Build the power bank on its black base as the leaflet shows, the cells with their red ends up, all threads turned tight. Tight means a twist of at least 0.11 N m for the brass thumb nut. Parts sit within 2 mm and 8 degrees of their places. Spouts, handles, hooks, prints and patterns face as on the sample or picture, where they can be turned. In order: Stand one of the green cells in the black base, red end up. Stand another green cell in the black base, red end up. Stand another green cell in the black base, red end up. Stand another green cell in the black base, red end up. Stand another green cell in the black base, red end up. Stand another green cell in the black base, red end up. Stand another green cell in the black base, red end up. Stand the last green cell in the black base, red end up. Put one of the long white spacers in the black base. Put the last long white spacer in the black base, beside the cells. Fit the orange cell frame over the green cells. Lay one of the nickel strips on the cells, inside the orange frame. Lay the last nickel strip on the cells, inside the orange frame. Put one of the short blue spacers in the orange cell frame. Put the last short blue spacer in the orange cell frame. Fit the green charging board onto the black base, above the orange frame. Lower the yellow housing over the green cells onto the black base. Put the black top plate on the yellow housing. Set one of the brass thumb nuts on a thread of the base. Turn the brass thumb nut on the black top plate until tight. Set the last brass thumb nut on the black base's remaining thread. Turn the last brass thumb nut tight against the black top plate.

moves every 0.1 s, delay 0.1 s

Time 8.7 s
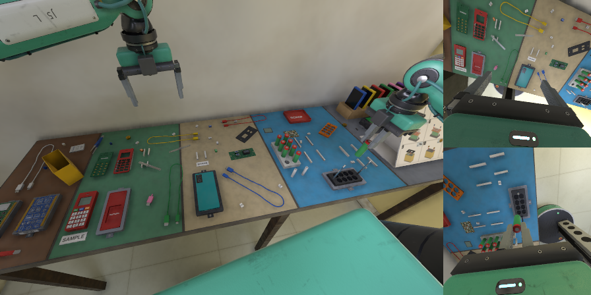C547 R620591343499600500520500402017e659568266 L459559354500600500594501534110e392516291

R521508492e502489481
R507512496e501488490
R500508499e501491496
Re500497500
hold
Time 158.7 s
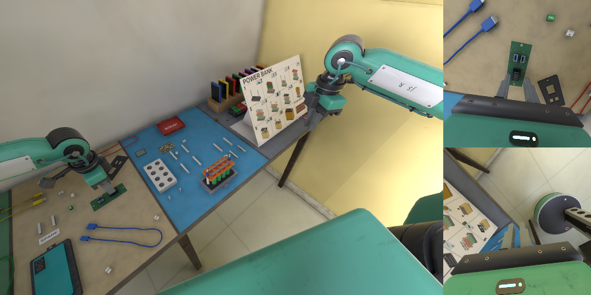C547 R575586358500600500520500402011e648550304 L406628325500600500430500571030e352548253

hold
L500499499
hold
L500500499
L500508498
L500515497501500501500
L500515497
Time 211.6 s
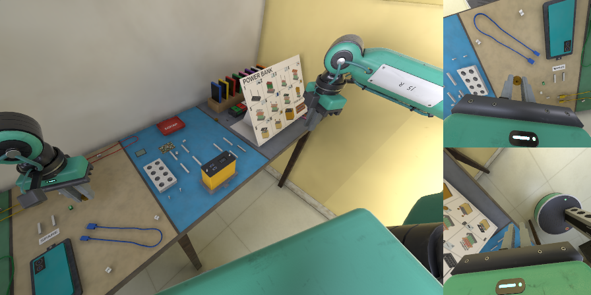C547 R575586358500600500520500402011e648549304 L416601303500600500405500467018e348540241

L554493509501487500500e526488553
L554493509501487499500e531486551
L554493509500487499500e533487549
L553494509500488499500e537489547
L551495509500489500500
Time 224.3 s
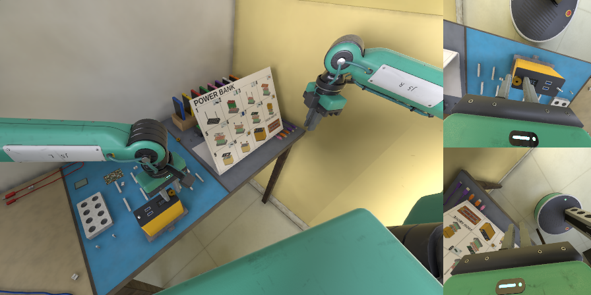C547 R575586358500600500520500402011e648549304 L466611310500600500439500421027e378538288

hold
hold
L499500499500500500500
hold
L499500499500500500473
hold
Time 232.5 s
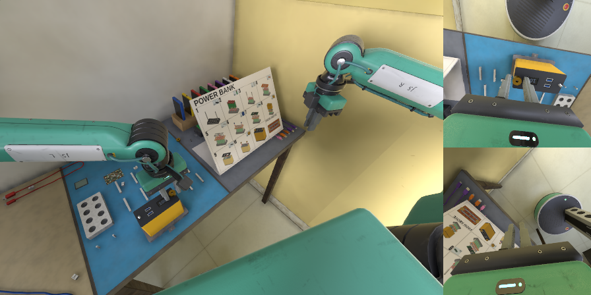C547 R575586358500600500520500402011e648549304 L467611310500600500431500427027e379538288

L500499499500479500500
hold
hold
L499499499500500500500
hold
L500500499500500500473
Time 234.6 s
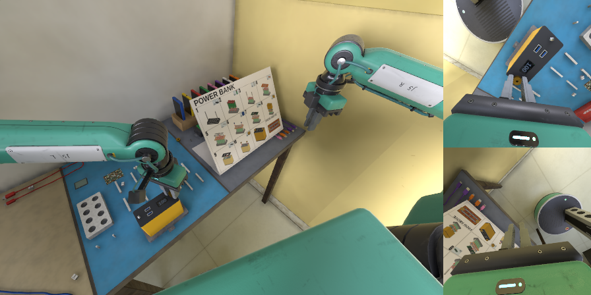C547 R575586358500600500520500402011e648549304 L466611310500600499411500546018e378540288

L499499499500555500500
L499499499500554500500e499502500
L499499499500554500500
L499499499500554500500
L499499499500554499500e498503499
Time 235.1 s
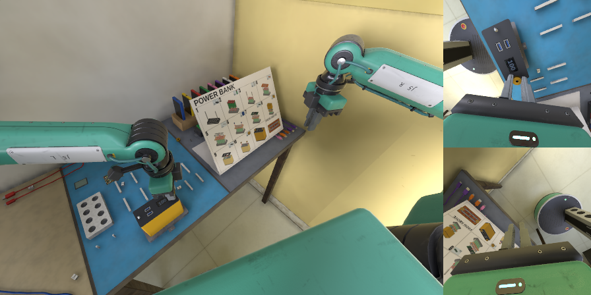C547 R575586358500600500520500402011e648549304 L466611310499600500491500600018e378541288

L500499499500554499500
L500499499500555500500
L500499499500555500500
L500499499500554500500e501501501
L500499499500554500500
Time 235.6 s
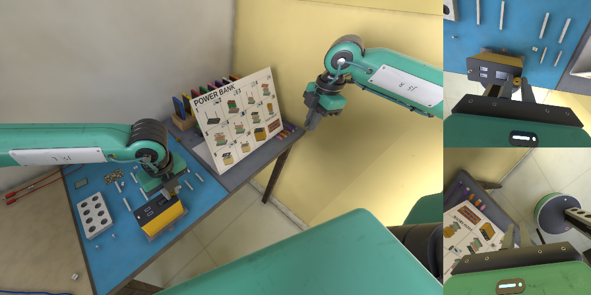C547 R575586358500600500520500402011e648549304 L466611311500600500580500560018e378544288

L500499499500554500500
L500499499500554499500e500503500
L500499499500554499500
L500499499500555500500
L500499499501555500500e500500500
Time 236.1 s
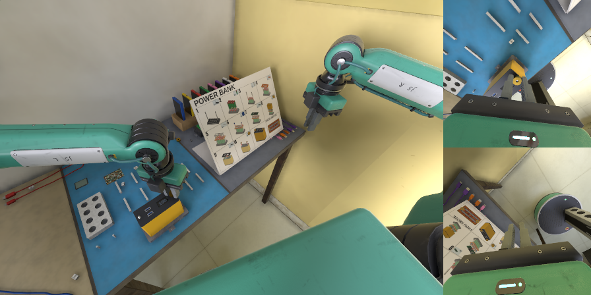C547 R575586358500600500520500402011e648549304 L466611311500600499594500465018e378545288

L500499499500554499500
L500499499500542500500
L499499499500521500500
hold
hold
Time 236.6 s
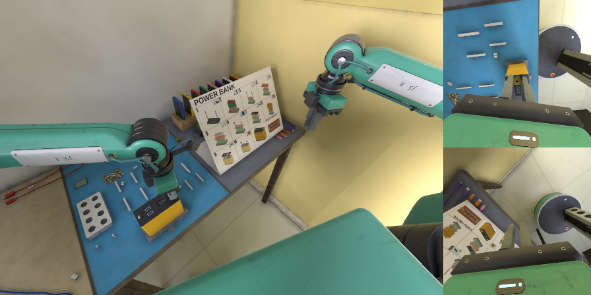C547 R575586358500600500520500402011e648549304 L467611311500600499541500409018e378545288

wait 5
L499500499501500500510
L499500499501500500509
L499500499500500500500
hold
L500499498500496500500
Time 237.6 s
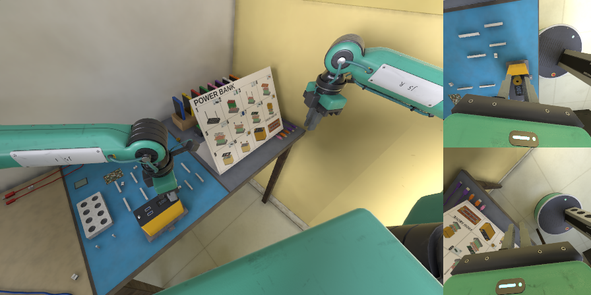C547 R575586358500600500520500402011e648549304 L466611311500600500541500409027e377545288

L500499498500488500500
L499500499500474500500
L499500499500458500500
L499499499500448500500e500498500
L499499499500445500500
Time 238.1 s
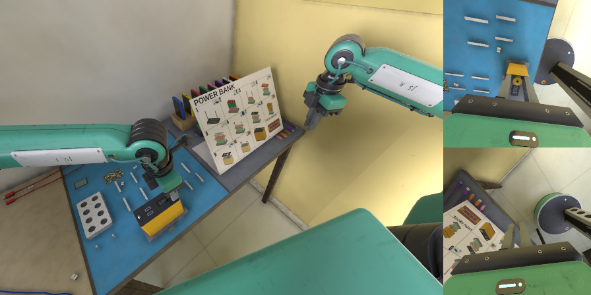C547 R575586358500600500520500402011e648549304 L466611311500600500572500430027e377545288

L499499499500445500500
L499500498500445500500e501497500
L499499498500445500500
L499499499500444500500
L500499499500444500500
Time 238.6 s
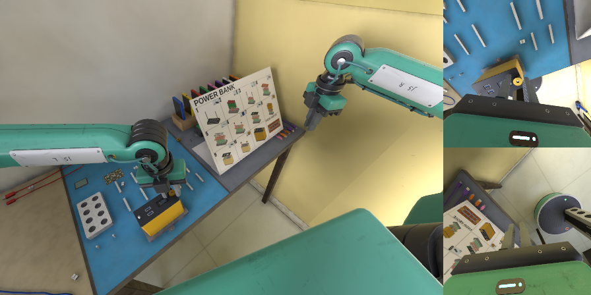C547 R575586358500600500520500402011e648549304 L466611311500600500597500525027e378544288

L500499499500445500500e500496500
L499499498500445500500
L499499498500445500500
L499500498500444500500
L500500499500444500500
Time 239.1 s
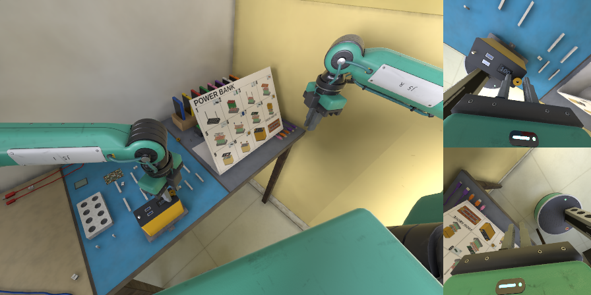C547 R575586358500600500520500402011e648549304 L466611310500600499529501596027e377542288

L500499499500445500500e503496501
L500499499500445500500
L499499498500445501500
L499500498500445501500
L500499499500444500500e500496500
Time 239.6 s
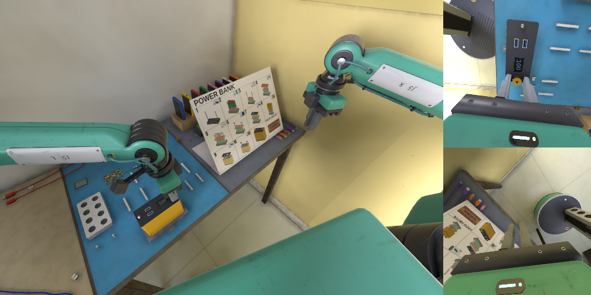C547 R575586358500600500520500402011e648549304 L466611310500600499433500574027e378541288

L500499499500444500500
L500499499500445500500
L500500499500445500500
L500499499500444500500e501495500
L500499499500444501500
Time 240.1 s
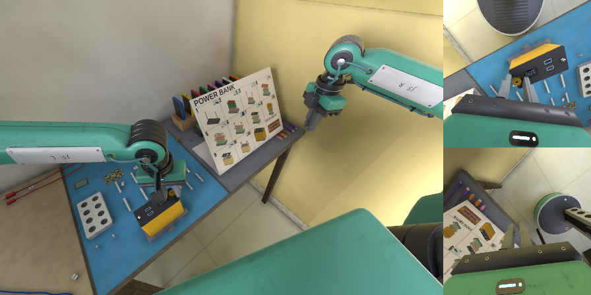C547 R575586358500600500520500402011e648549304 L466612310500600499402500481027e378540288

L500499499500445501500
L500500499500445500500
L499499499500457500500
L499499498500479500500
hold
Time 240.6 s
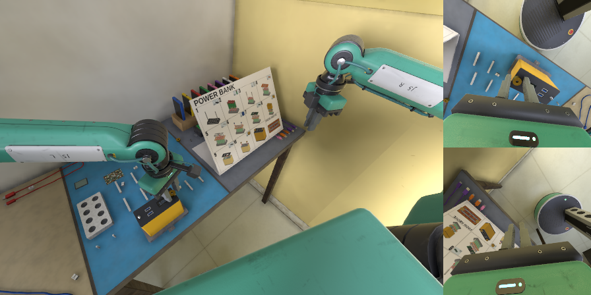C547 R575586358500600500520500402011e648549304 L466612311500600500460500408027e379538288

hold
L499499499500500500500
L499499499500500500473
hold
L500500499
hold
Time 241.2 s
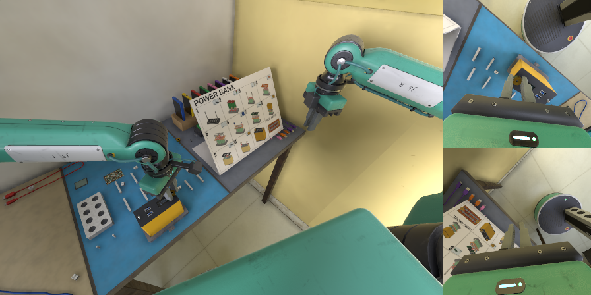C547 R575586358500600500520500402011e648549304 L466611310500600499465500406018e378538288

L500500499500508500500
L500500499500522500500e502499501
L500500499500536500500
L500500498500546500500
L499500498500552499500
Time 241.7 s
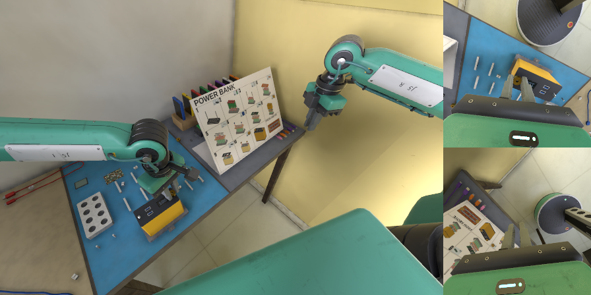C547 R575586358500600500520500402011e648549304 L466611311500600499439499421018e379538288

L499500498500554499500e498502499
L499500498501554500500
L499500498501554500500
L499500498500554500500
L499500499500554500500
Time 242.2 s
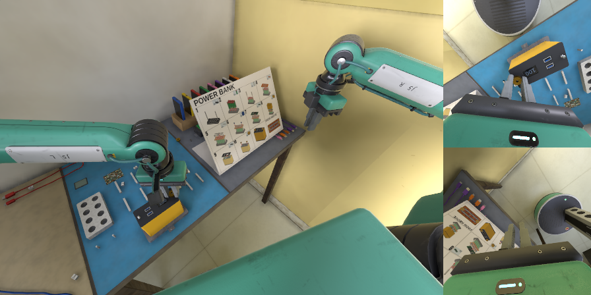C547 R574586358500600500520500402011e648549304 L466611310500600500400500507018e378540288

L499499499500555500500e499502500
L498499499500555500500
L498499499500554500500
L499499499500554500500
L499499499500554500500e499501500
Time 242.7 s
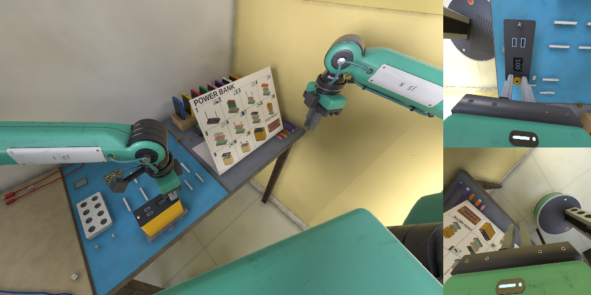C547 R574586358500600500520500402011e648549304 L466611310499600500453500588018e378541288

L499499499500554500500
L499499499500554500500
L499499499500554500500
L499499499500554500500e499501500
L499499499500555500500
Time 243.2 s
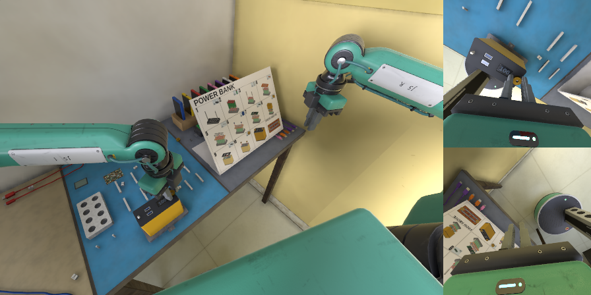C547 R574586358500600500520500402011e648549304 L466611311500600500549500587018e378543288

L499499499500555500500
L499499499500554500500
L499499499500554500500e500500500
L500499499500554500500
L500499499500554500500
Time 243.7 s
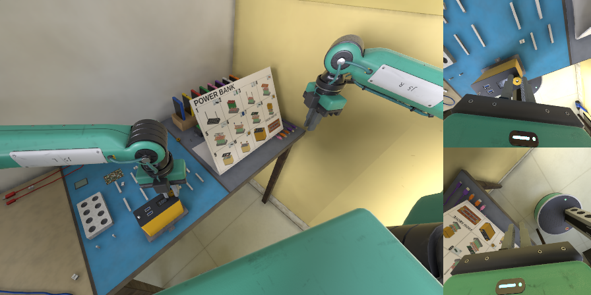C547 R575586358500600500520500402011e648549304 L466611311500600500600500504018e377544288

L500499499500555500500
L500499499500555500500e501501501
L500499499500554500500
L500499499500542500500
L500499499500521500500
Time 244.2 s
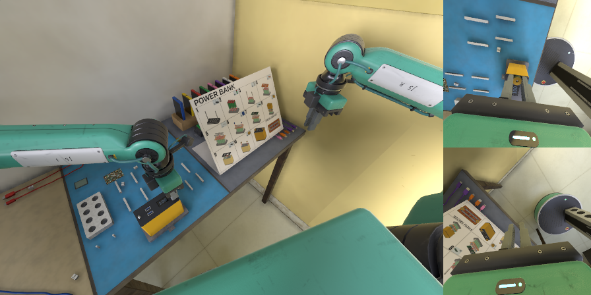C547 R575586358500600500520500402011e648549304 L466611311500600500557500418018e378545288

hold
hold
L500499499500500499510
L500499499500500499509
hold
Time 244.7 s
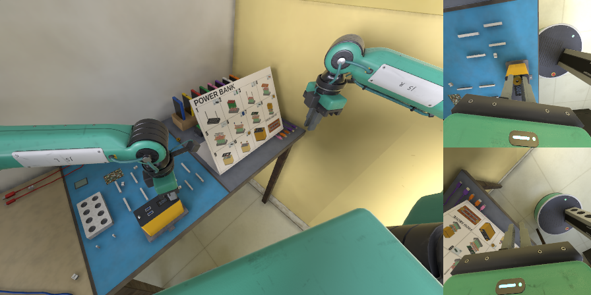C547 R575586358500600500520500402011e648549304 L466611311500600500541500409022e378546288

hold
L499499498500498500500
L499500498500492500500
L499500499500482500500
L499500499500466500500e501495500
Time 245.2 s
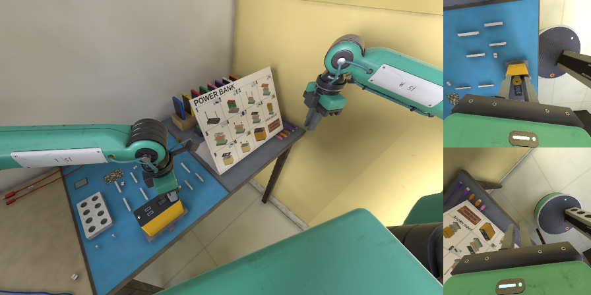C547 R575586358500600500520500402011e648549304 L466611311500600500545500411027e377546288

L499499499500452500500
L499499499500446501500
L499499499500445500500
L499499499500445500500
L499500498500445500500
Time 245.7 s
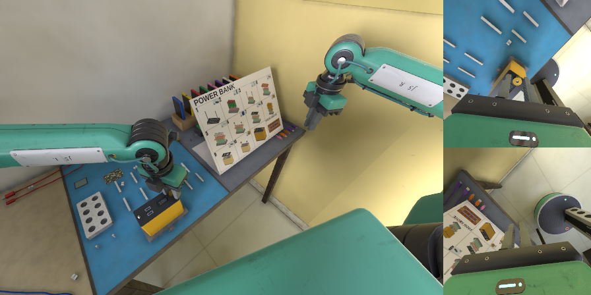C547 R575586358500600500520500402011e648549304 L466611311500600500597500474027e377544288

L499500498500445500500e500498500
L499499499500444500500
L499499499500444500500
L500499498500445500500e500497500
L500499498500445500500
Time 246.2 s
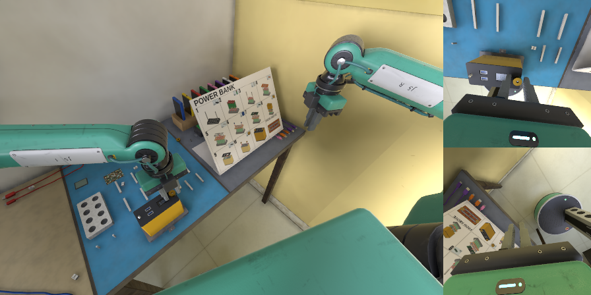C547 R575586358500600500520500402011e648549304 L466612311500600500572500569027e377544288

L500499499500445500500
L499500499500444500500
L499499499500444500500e501496500
L499499498500445500500
L500499498500445500500
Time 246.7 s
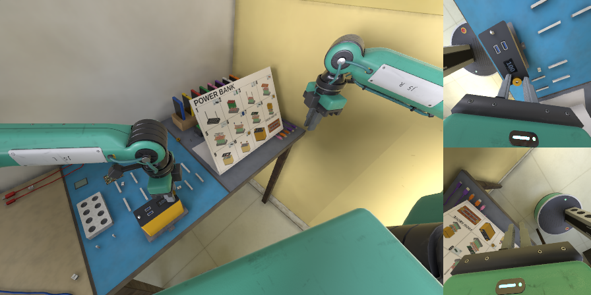C547 R575586358500600500520500402011e648549304 L466611310500600499478501597027e378542288

L500500498500444500500
L500500499500444500500e503495501
L500499499500445501500
L500499499500445501500
L500499499500445500500
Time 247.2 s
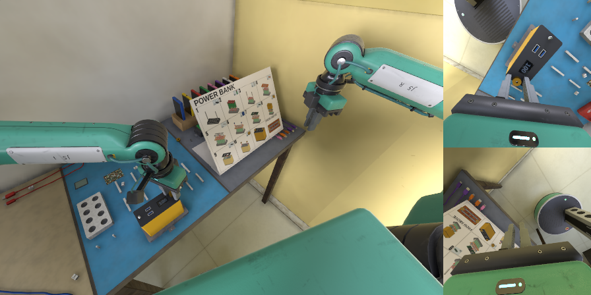C547 R575586358500600500520500402011e648549304 L466612310500600499405500531027e378540288

L499499499500445500500
L499499499500445500500
L500500499500444500500e500497500
L500500499500444500500
L500499499500448501500
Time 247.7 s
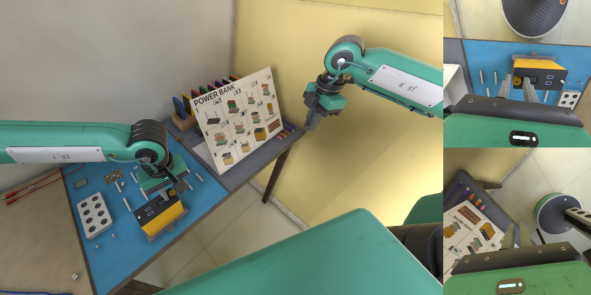C547 R575586358500600500520500402011e648549304 L466612310500600499424500435027e378540288

L500499499500468501500
L499499499500488500500
hold
hold
L500499498500501500473
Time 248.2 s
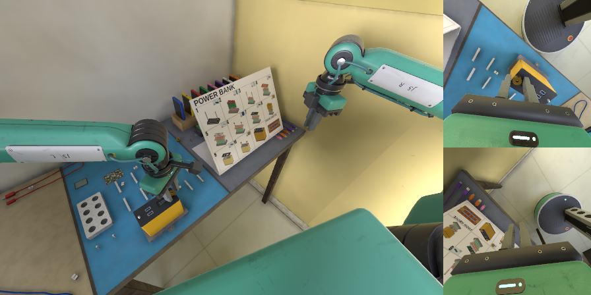C547 R575586358500600500520500402011e648549304 L466612311500600499465499406027e378539288

hold
hold
hold
L500500499500502500500
L500500499500514500500
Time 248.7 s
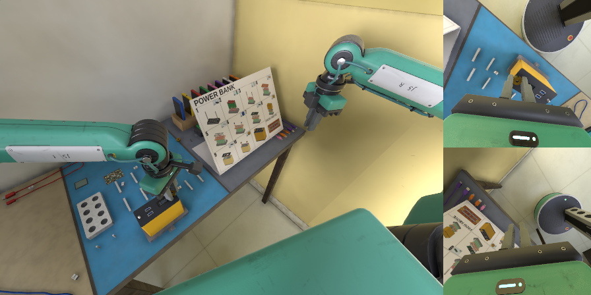C547 R575586358500600500520500402011e648549304 L466612310500600499464499407018e379539288

L499500499501529500500e500500500
L499500498500542500500
L499500498500551500500
L499500498500555500500
L499499498500556499500e499501499
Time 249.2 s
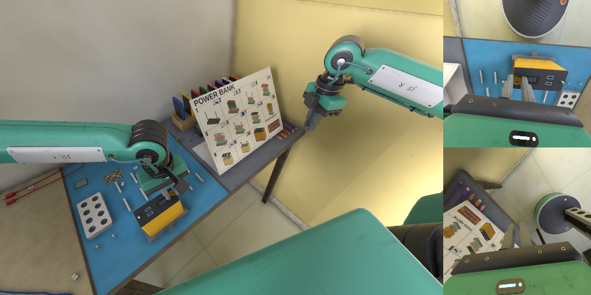C547 R575586358500600500520500402011e648549303 L466612310500600500413499451018e378540288

L499499498500556499500
L499499498500555500500
L499500499500555500500
L499500499500556499500
L498499499500556499500e499501499
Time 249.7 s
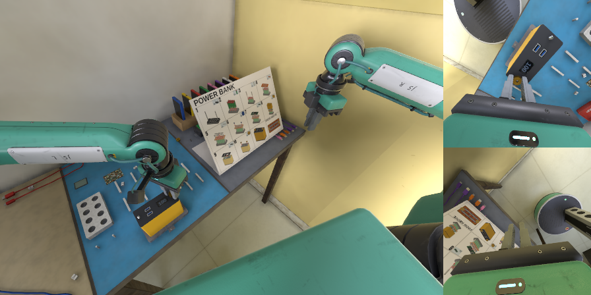C547 R574586358500600500520500402011e648549304 L466611310499600499413500549018e378541288

L498499499500556500500
L499499498500556500500
L499499499500555500500
L499499499500555500500e498503500
L499499499500556500500
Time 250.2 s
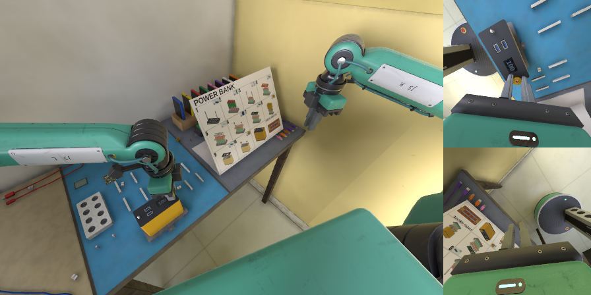C547 R574586358500600500520500402011e648549304 L466611310500600500498500600018e378543288

L499499499500556500500e499501500
L499499499500556499500
L499499499500555499500
L499499499501556500500e499502500
L499499499501556500500
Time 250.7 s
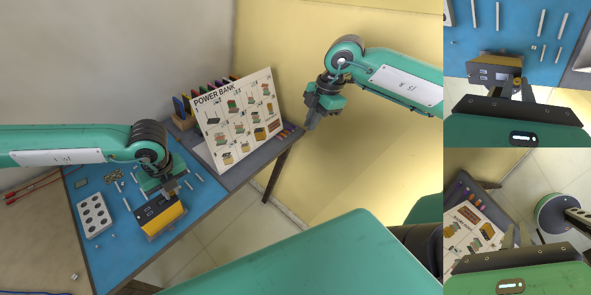C547 R574586358500600500520500402011e648549304 L466611311500600500584500554018e377544288

L500499499500553500500
L499499499500534500500
hold
hold
hold
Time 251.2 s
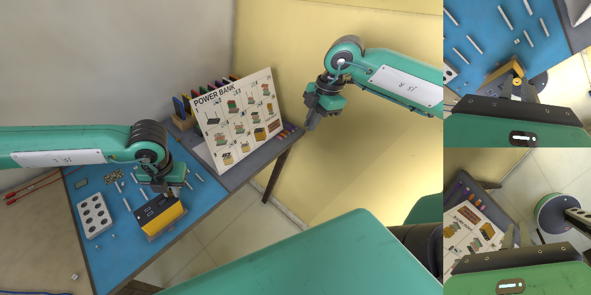C547 R574586358500600500520500402011e648549304 L466612311500600500600500496019e377545288

L499499498500507500500e503498501
L499499498500513500500
L499499499500510500500
hold
hold
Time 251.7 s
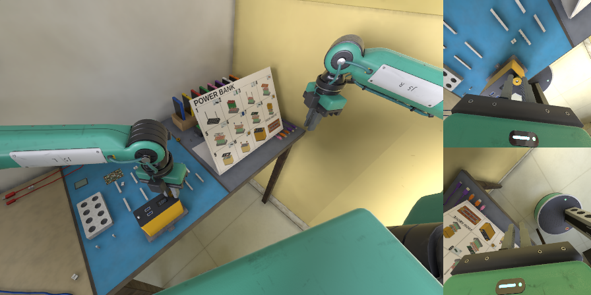C547 R574586358500600500520500402011e648549304 L466612311500600500598500483018e377545288

hold
L500500499500500500510
L499500499500500500508
hold
hold
L500493498
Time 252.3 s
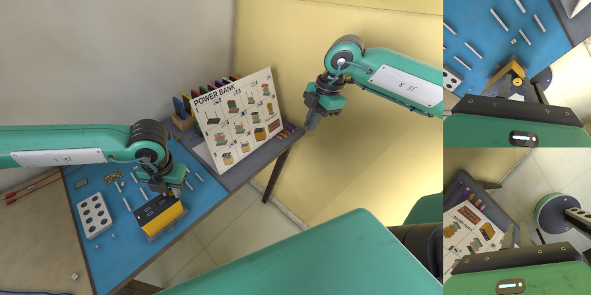C547 R575586358500600500520500402011e648549304 L466612311500600499598500483026e377545288

L500482498
L495475506
L487475520501498500500
L479483533500497500500
L474492542500497500500e496496495
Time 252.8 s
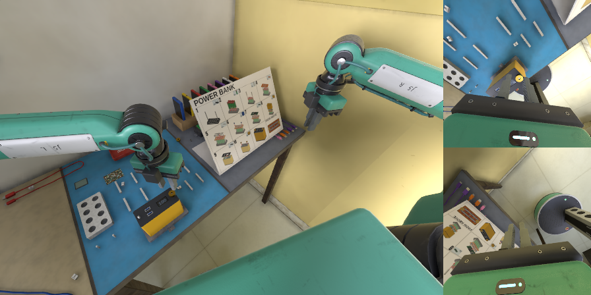C547 R575586358500600500520500402011e648549304 L464603315500600500599500484026e376541286

L472498547500496500500
L472499547501496500500
L471500546501496500500
L471499547501496501500
L472500547501496501500
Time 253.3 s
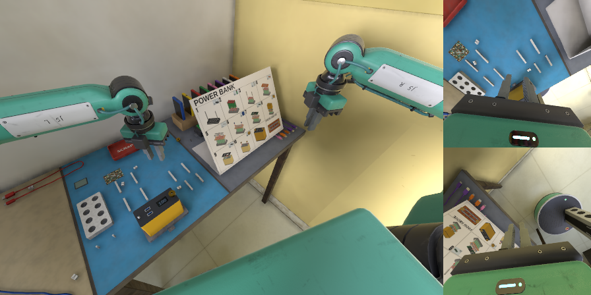C547 R575586358500600500520500402011e648549304 L449601339501600499600499491026e374541284

L474501548501497500500
L480505549500496500506
L489510551501496500500e527506523
L501516550501496501500
L513520547501496501500
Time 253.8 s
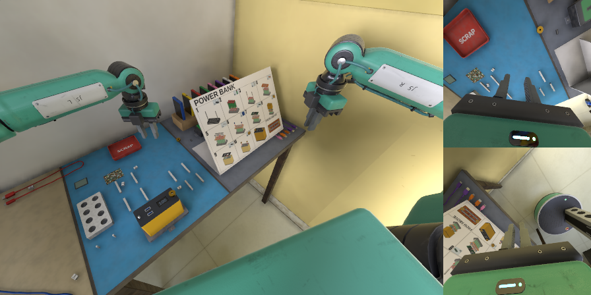C547 R575586358500600500520500402011e648549303 L438603366501600499600499498032e382544291

L523525542501496500500
L528527539502496500500
L526531532501496501500
L520535523
L513534513501499500500
